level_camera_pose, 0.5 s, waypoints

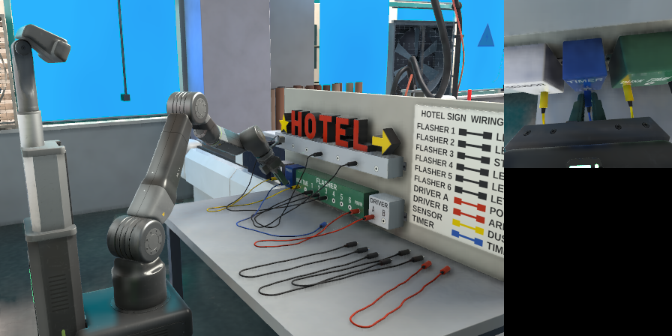R 113 454 1823, 52 82 25, 44 -1 -90, 12. Base. Camera 1383, 0 21 98, 100 2 0
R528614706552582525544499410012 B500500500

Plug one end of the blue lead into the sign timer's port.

R532613708553581527545500411000
